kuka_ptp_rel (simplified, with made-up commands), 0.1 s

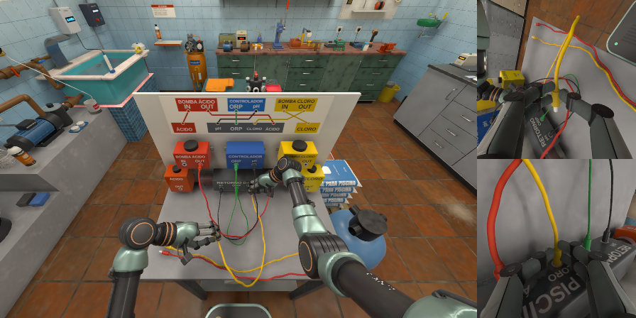R joints 30 -5 61 28 -85 -90, 592 -70 68, 8 54 -84, -4 84 54, 5, tips 0 -11 144, 12 9 146, -12 12 147. L joints -19 2 134 46 -96 -49, 340 81 181, 20 -69 -69, -36 61 -71, 5, tips 0 11 143, 12 -10 146, -12 -12 146. Torso joints 859. Base. Head 0 46. Camera 133 0 762, 70 0 -72, 0 -100 0

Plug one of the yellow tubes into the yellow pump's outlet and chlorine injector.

R: PTP_REL {A1 0.39, A2 0.02, A3 -0.53, A4 0.04, A5 0.14, A6 -0.06}
R: GRIP(0.0)
L: GRIP(0.0)
